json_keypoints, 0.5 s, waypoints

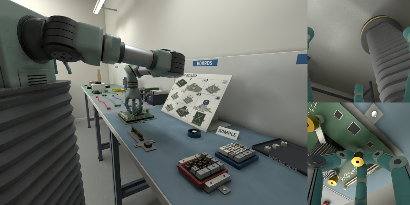R 439 -347 51, 14 1 -99, -64 76 -8, 18, tips 0 -18 145, 11 10 143, -11 13 146. L 444 90 283, 0 0 -100, 0 -100 0, 142, tips 0 82 147, 71 -41 147, -71 -41 147. Base. Camera -409 -476 300, 97 2 -22, 1 -100 -1
{"right": {"points": [422.0, -348.4, 169.7, 451.0, -361.3, 52.5, 426.8, -332.7, 49.4], "thumb": [0.0, -18.0, 145.3], "index": [10.7, 10.1, 143.4], "middle": [-11.5, 13.5, 145.9]}, "left": {"points": [444.2, 90.1, 402.6, 444.1, 9.2, 282.4, 443.9, 171.3, 282.7], "thumb": [0.0, 82.0, 146.6], "index": [71.1, -41.1, 146.5], "middle": [-71.1, -41.0, 146.5]}, "base": [0.0, 0.0, 0.000]}

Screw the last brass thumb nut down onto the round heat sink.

{"right": {"points": [422.5, -349.8, 169.6, 450.5, -360.9, 52.1, 427.7, -333.9, 49.5], "thumb": [0.0, -17.5, 145.2], "index": [13.7, 8.0, 145.4], "middle": [-11.2, 6.5, 144.9]}, "left": {"points": [444.2, 90.3, 402.7, 444.0, 9.5, 282.5, 443.8, 171.6, 282.8]}, "base": [-0.3, -0.3, 0.000]}
